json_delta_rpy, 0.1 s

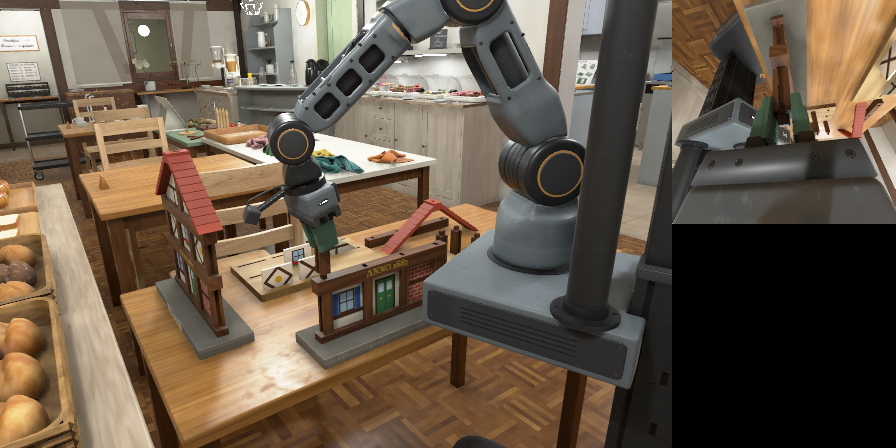R 346 250 221, -9 -24 -97, 94 -34 0, 19. Base. Camera -157 840 521, 59 -74 -33, -79 -61 -4

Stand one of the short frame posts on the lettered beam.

{"arm": {"position": {"x": 0.0, "y": 0.0, "z": -2.2}, "grip": 0.00}}
